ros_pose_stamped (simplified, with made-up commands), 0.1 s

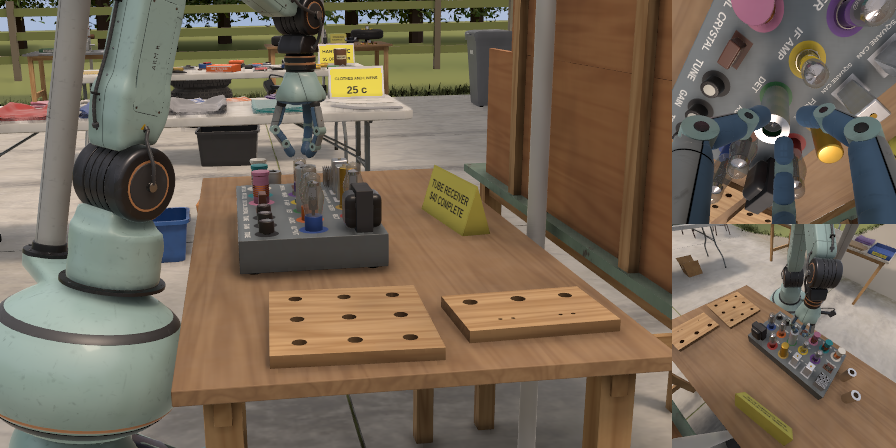R 353 129 182, -1 0 -100, 96 -26 -1, 26, tips 0 -22 146, 18 10 146, -18 10 147. Base. Camera -421 -1279 459, 50 83 -26, 85 -52 -2
pose: {position: {x: 0.3530, y: 0.1290, z: 0.1820}, orientation: {x: -0.795, y: -0.606, z: 0.005, w: 0.000}}
gripper: {position: 0.0257}
thumb: {thumb_x: 0.0000, thumb_y: -0.0215, thumb_z: 0.1464}
index: {index_x: 0.0179, index_y: 0.0104, index_z: 0.1464}
middle: {middle_x: -0.0177, middle_y: 0.0101, middle_z: 0.1466}
base: {forward: 0.0000, left: 0.0000, turn_left: 0.000}

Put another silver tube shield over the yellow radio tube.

pose: {position: {x: 0.3651, y: 0.1745, z: 0.1820}, orientation: {x: -0.795, y: -0.606, z: 0.005, w: 0.001}}
gripper: {position: 0.0559}
thumb: {thumb_x: 0.0000, thumb_y: -0.0361, thumb_z: 0.1464}
index: {index_x: 0.0308, index_y: 0.0180, index_z: 0.1459}
middle: {middle_x: -0.0316, middle_y: 0.0179, middle_z: 0.1462}
base: {forward: 0.0002, left: 0.0000, turn_left: 0.000}
